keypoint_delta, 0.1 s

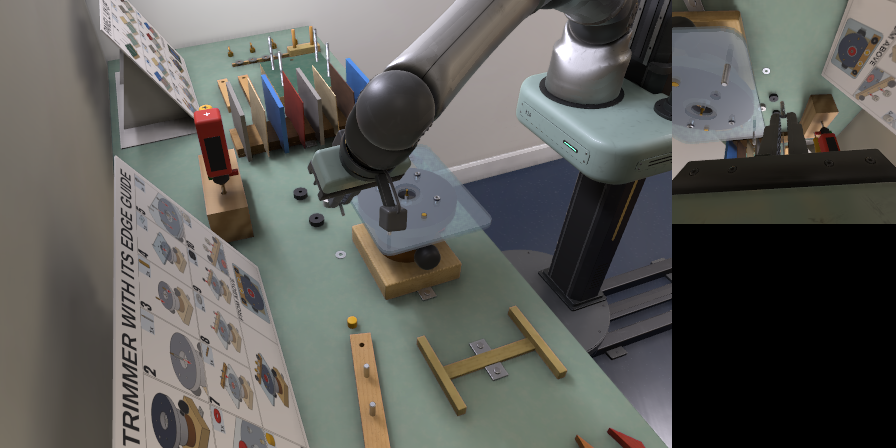R -16 453 576, -28 84 47, -91 -7 -42, 8. Base. Camera 641, -3 66 75, 100 5 0

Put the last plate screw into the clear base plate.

R524506488479476525493477531 B500500500
